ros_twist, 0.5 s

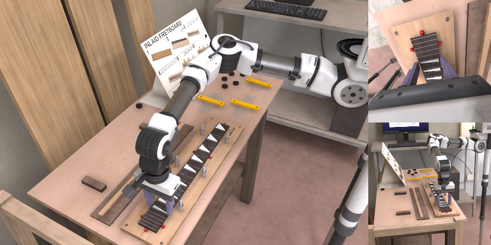R 551 486 40, -1 0 -100, 100 9 -1, 53. Base. Camera 175 887 753, 46 -64 -62, -82 -57 -2

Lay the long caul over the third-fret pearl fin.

twist: {linear: {x: 0.008, y: -0.149, z: 0.111}, angular: {x: 0.00, y: 0.00, z: 0.00}}
gripper: {position: 0.053}
cmd_vel: {linear: {x: 0.000, y: 0.000}, angular: {z: 0.000}}
